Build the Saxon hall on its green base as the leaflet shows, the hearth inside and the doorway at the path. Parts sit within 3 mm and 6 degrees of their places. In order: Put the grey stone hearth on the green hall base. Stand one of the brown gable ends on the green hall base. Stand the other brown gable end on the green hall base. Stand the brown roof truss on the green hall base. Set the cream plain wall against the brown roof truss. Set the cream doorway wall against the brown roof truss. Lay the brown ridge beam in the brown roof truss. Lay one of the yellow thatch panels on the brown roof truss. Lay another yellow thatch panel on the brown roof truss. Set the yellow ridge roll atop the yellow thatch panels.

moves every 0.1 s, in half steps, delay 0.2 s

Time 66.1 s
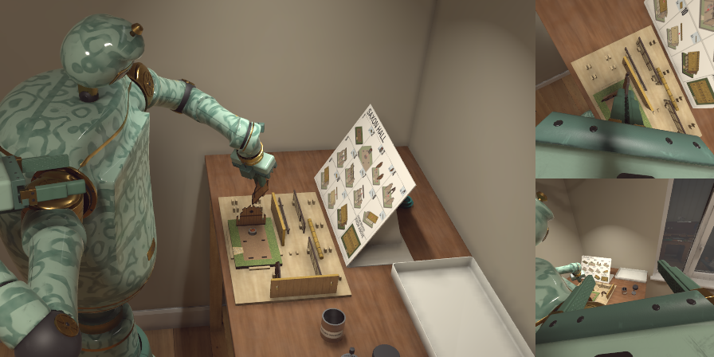C534 R430661485590508544544480413110e431692422 L507777645522590537585501447003e450732682

L500508444500538500500e501528479
L500514444497538500500e497528480
L499516443497536500500
L499520443500536500500
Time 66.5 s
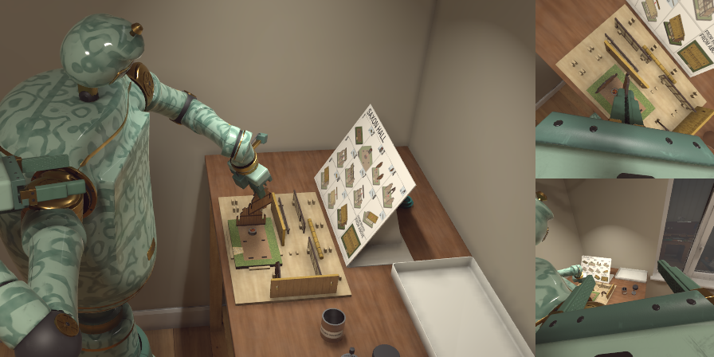C534 R430661485590508544544480413110e431692422 L507778633530590530568502426003e451738677

L499526443500538500500
L498532444499538498500
L497540447499538498500
L498546451499536498500
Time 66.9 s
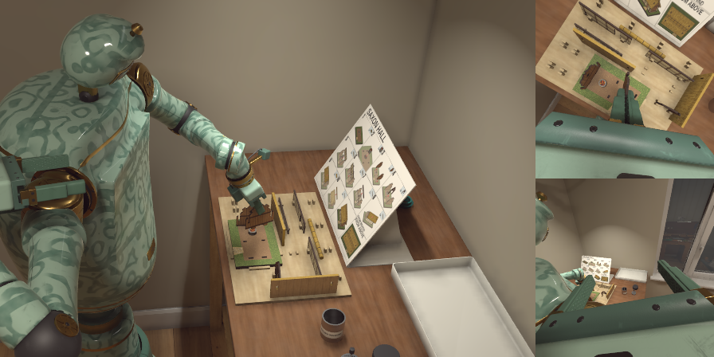C534 R430661485590508544544480413110e431692422 L507783621536591520545502411003e451743673

L499550463500530500500
L499548476500524500500
L499538488497518500500
L499526496497512500500
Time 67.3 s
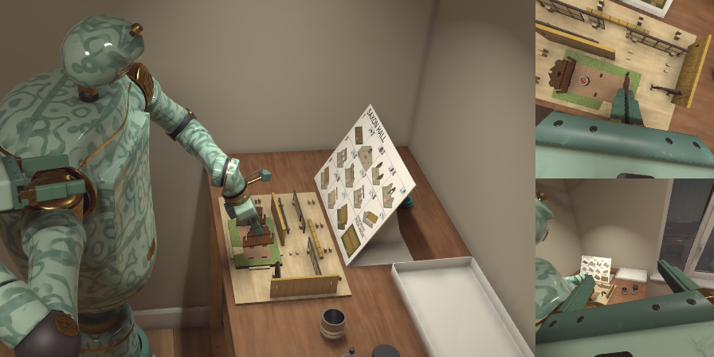C534 R430661485590508544544480413110e431692422 L506793612540591512523502403003e450747670

hold
L498504501
hold
hold
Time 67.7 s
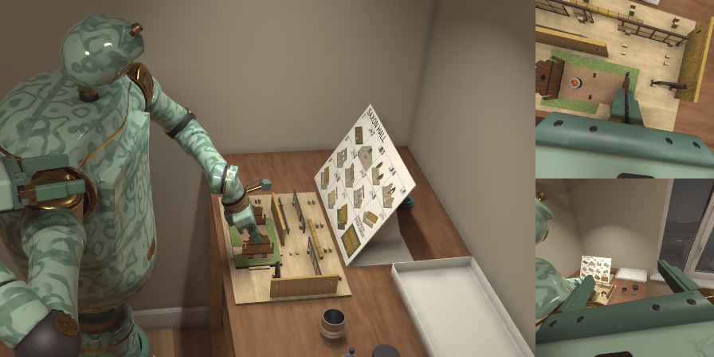C534 R430661485590508544544480413110e431692422 L506798611541591508516501401003e449746670

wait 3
L500500500
L502502499
L502506499
L500508500
L498510501
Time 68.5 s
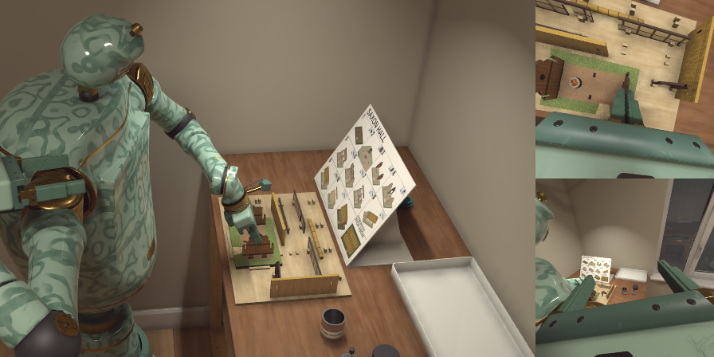C534 R430661485590508544545480413110e431692422 L506798611541591508516501401003e449746670

L498510501
L500510500
L500506500
hold
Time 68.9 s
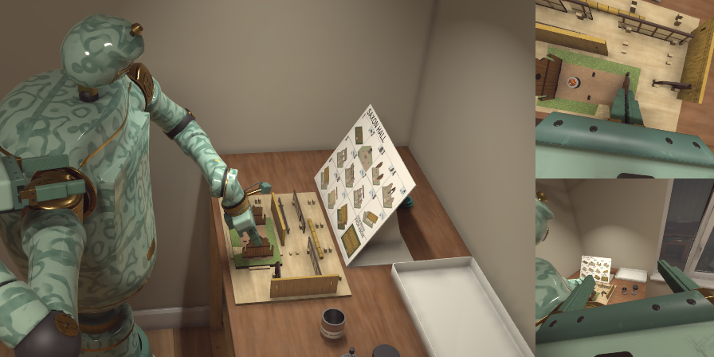C534 R430661485590508544545480413110e431692422 L506801611541591508516501401003e449747670

hold
L500500500500500500515
hold
hold
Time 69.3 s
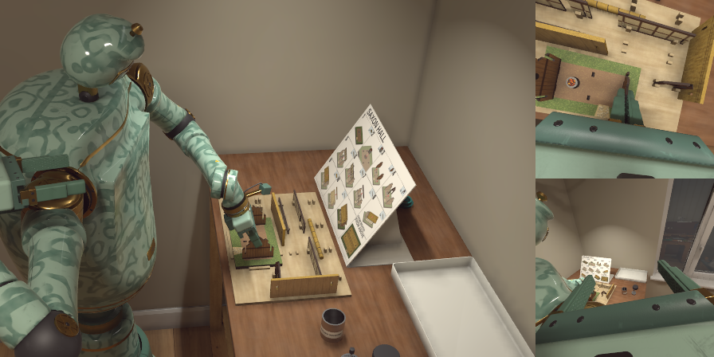C534 R430661485590508544544480413110e431692422 L506801611541591508516501401003e449747670

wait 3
L500490500497496500500
L500478500494492502500
L499460498488486504500
L499448498482480503500
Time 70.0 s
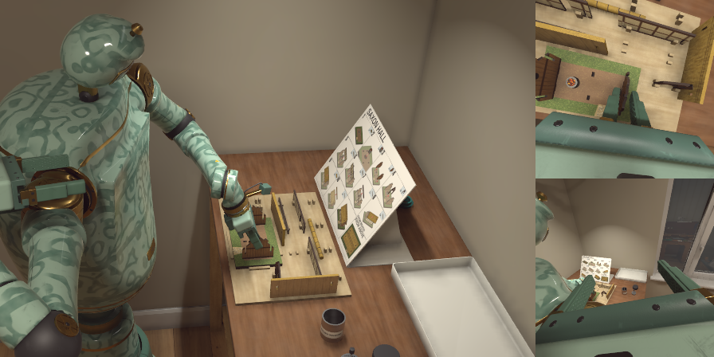C534 R430661485590508544545480413110e431692422 L506801611541591508516501401018e449747670

L498442497479474506500
L498442497478472507500
L499446496479472509500e508492507
L499448496477472510500e509490506
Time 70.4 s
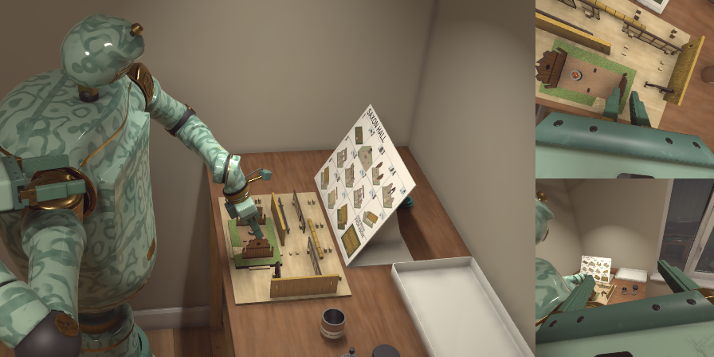C534 R430661485590508544545480413110e431692422 L506791610538593502531490405018e450744672

L501450494477470510500
L502452493480470510500
L504454489480472510500
L506456485478472511500
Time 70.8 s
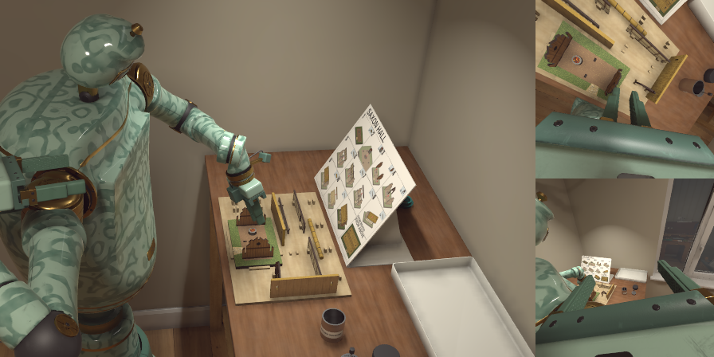C534 R430661485590508544545480413110e431692422 L506780609533594494551477417018e452742674

L511460482480470513500
L515466476480470513500
L520474470481472515500
L522482466481472515500
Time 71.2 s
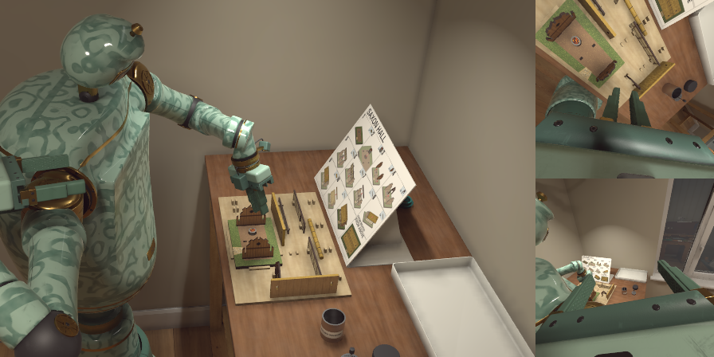C534 R430661485590508544544480413110e431692422 L508770606527595487569471434018e457739673

L523494465482470513500e524514469
L523506465482470513500
L523518467482472516500
L521526469482472516500
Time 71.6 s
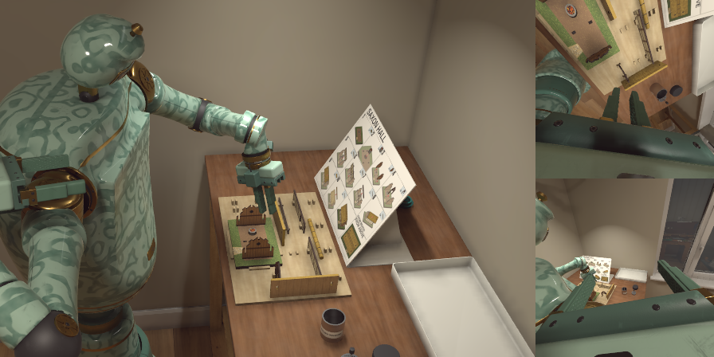C534 R430661485590508544544480413110e431692422 L512767599522595479584471454018e464739669

L518532474484470515500
L515538476485470517500
L513542480486470518500
L509546483486472518500
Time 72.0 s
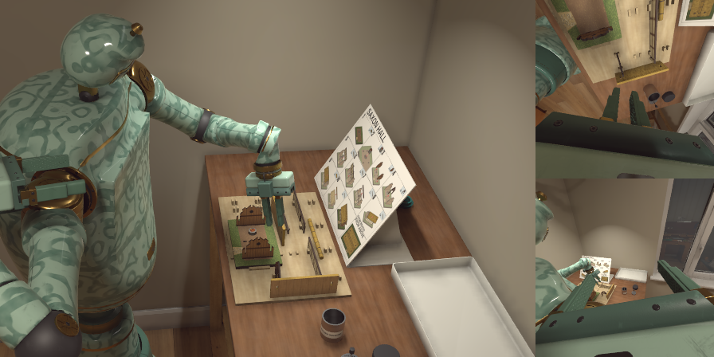C534 R430661485590508544545480413110e431692422 L516772593516595472595477477018e466744662

L508552487486472518500e480530477
L506554488486472518500e477532477
L504550492489476516500
L501544494491482512500
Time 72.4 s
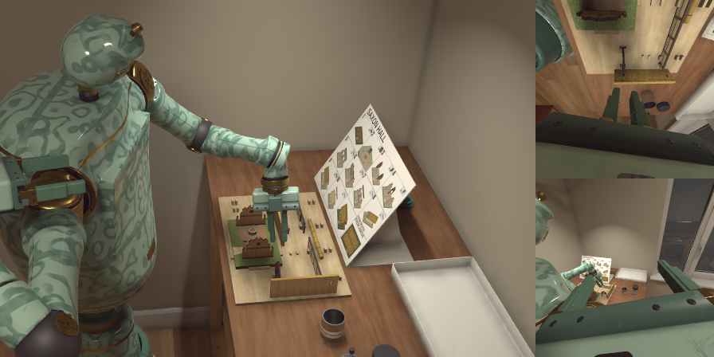C534 R430661485590508544544480413110e431692422 L519782589509593465599490499018e463749658

L499532498493488508500
L498522501496492505500
L500510500
L500504500
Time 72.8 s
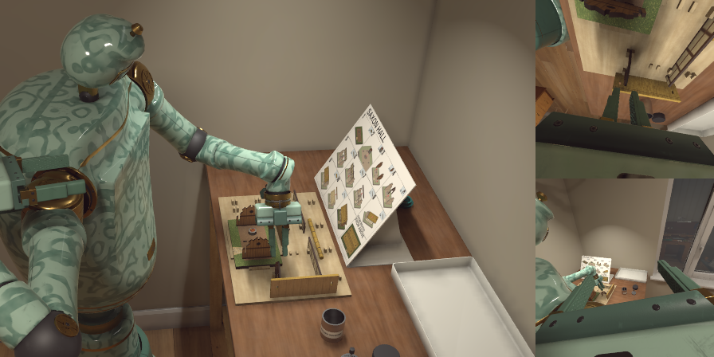C534 R430661485590508544544480413110e431692422 L519791587506591460599500513018e460753655

hold
hold
hold
L500510500
L500522500500498500500
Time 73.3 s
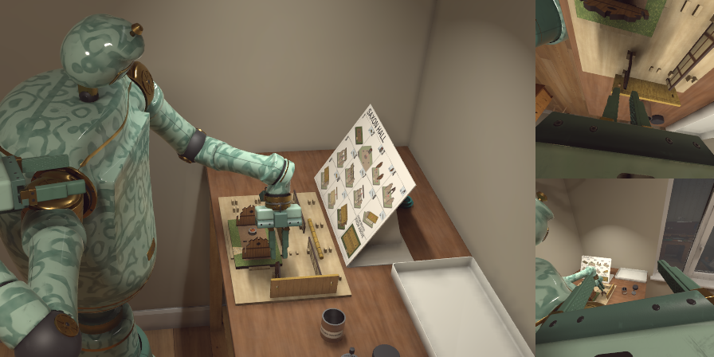C534 R430661485590508544545480413110e431692422 L519793587505591459599501515018e459754654

L500534500
L498538501
L498532501
L498522501
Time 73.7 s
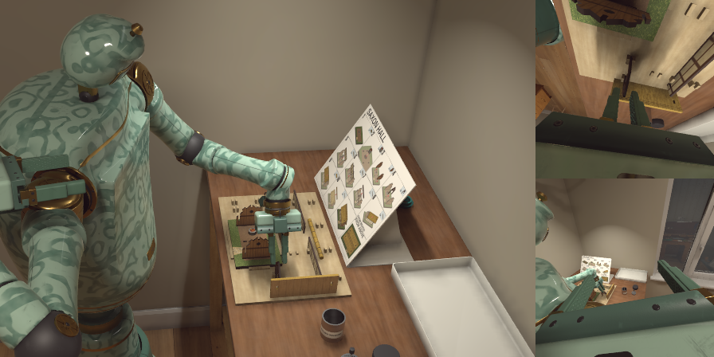C534 R430661485590508544545480413110e431692422 L519797587506591459599501516018e458755653

L500510500
hold
hold
hold
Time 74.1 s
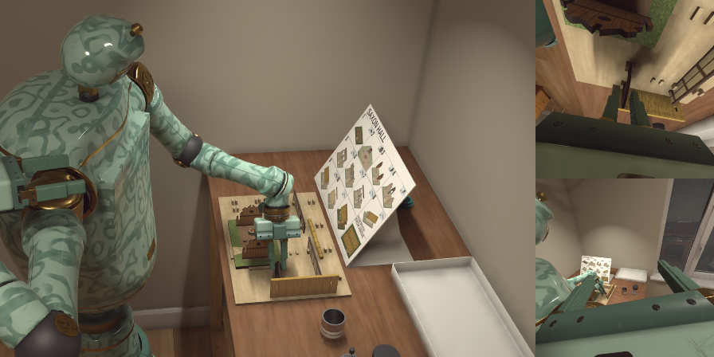C534 R430661485590508544544480413110e431692422 L519802587506591459599501516018e457756652

hold
hold
L500498500
hold
hold
hold
L500500500500500500482
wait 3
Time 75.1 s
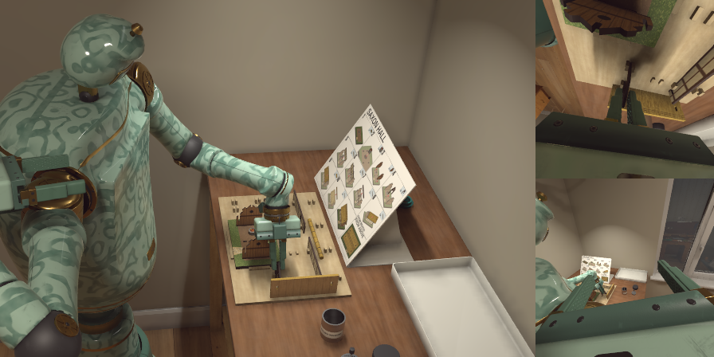C534 R430661485590508544545480413110e431692422 L519802587506591459599501516003e457756652

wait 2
L500486500
L500470500e505496504
L500452503500492500500e506492508
L501440504500480500500
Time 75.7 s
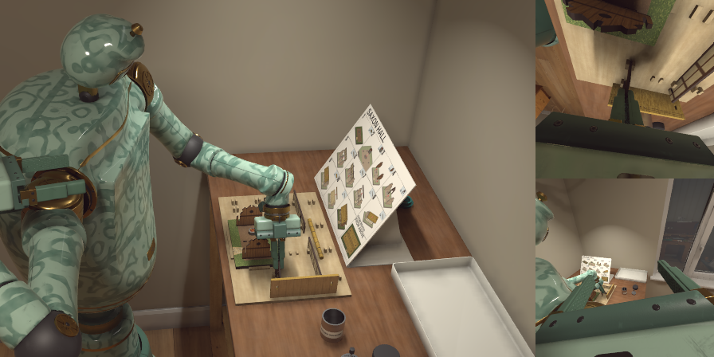C534 R430661485590508544545480413110e431692422 L519800587506591459599501516003e457756652

L497438510500470500500
L495442516498466501500
L493450523498464501500
L489456528500464500500
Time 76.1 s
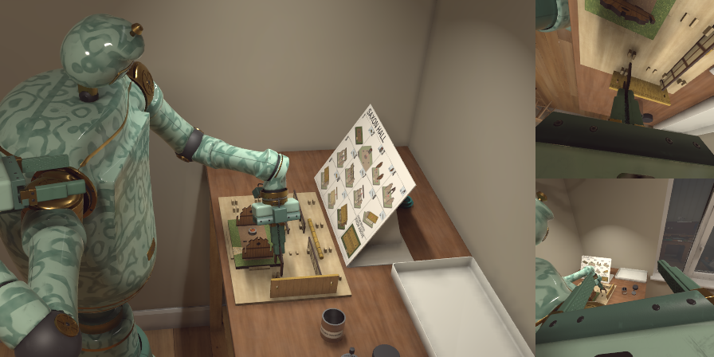C534 R430661485590508544545480413110e431692422 L519788589513591461595500532003e458754656

L487466532501464502500
L487472535501464502500
L485480539500462500500e473492528
L483486541500462500500e467494525
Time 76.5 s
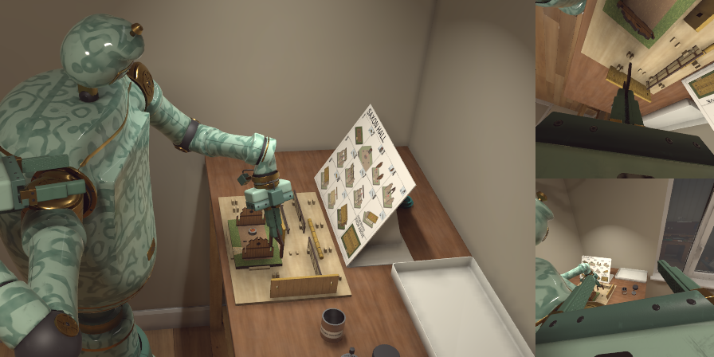C534 R430661485590508544545480413110e431692422 L517780595523591466583500556003e455750662

L483492543500462500500e467492525
L483496543500464500500e467490525
L482502542500464500500
L483506543500462500500
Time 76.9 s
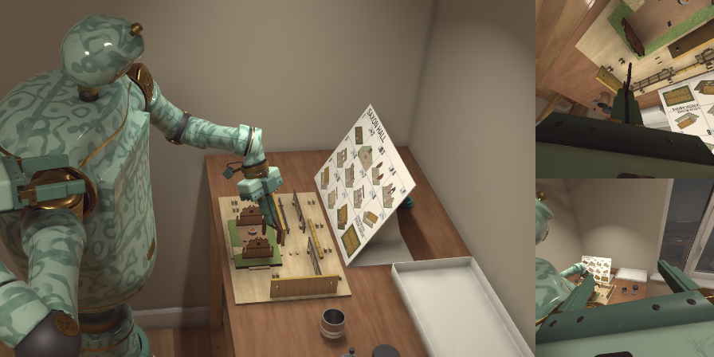C534 R430661485590508544545480413110e431692422 L514777603531591473567500574003e449748668

L483512543501462502500
L482516542501462502500
L483520541500462500500
L483524541500462500500
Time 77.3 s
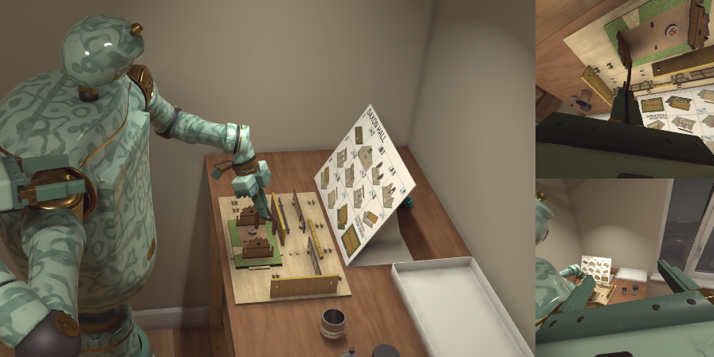C534 R430661485590508544545480413110e431692422 L510779613537591483541500591003e442747673

L483530541502462499500
L482536536503464500500
L484542532500464500500
L487546530500464500500
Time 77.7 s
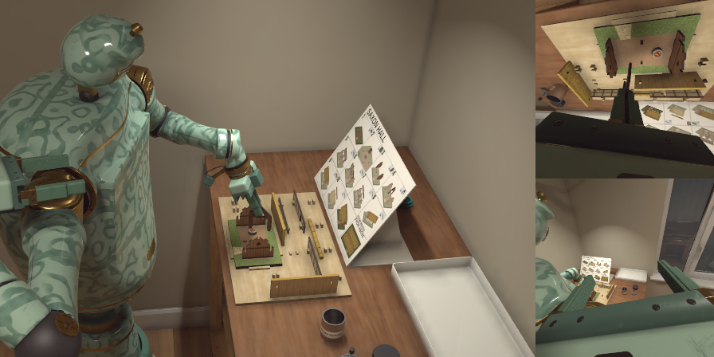C534 R430661485590508544545480413110e431692422 L506785621541591494515500599003e433747674

L490546523502468499500
L494542515502474499500
L496534508500482500500
L498522504500490500500
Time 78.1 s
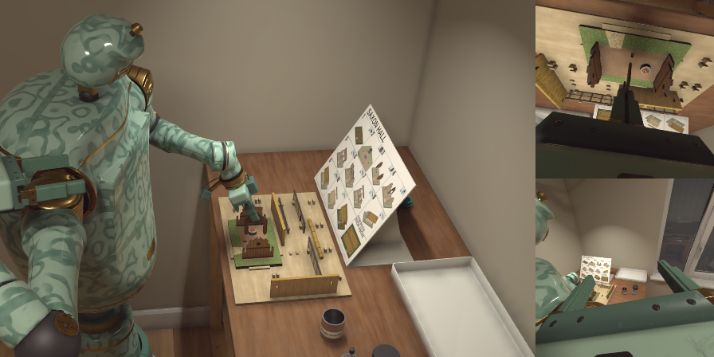C534 R430661485590508544545480413110e431692422 L504794627541591505491499600003e426751671

L498510501
hold
L500500500
hold
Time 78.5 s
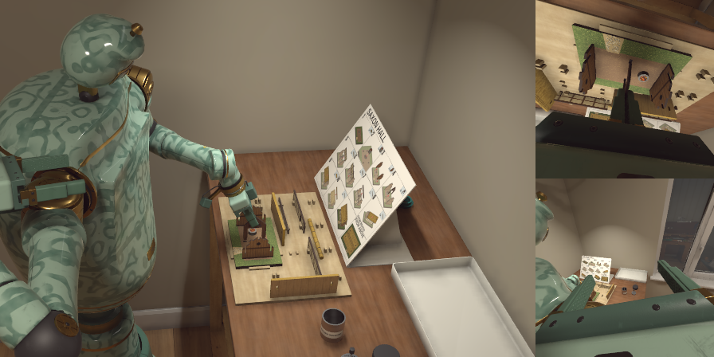C534 R430661485590508544544480413110e431692422 L503798627541591507484499599003e424753668

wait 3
L500500500
L500502500500498500500
L500506500
L498508501
L498510501
L500510500
